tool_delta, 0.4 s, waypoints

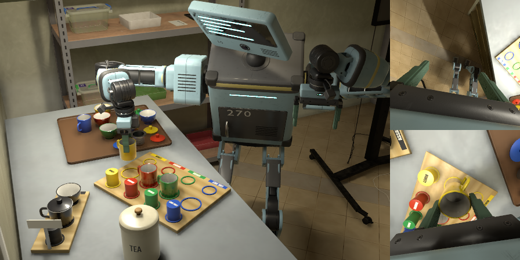R -245 753 1327, -1 100 1, -3 -1 100, 62. L 372 597 1180, 0 100 0, -98 0 17, 110. Base. Camera 1654, 0 46 89, 100 0 0

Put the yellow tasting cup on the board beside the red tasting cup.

R496495548500500500490 L499500500 B500500500
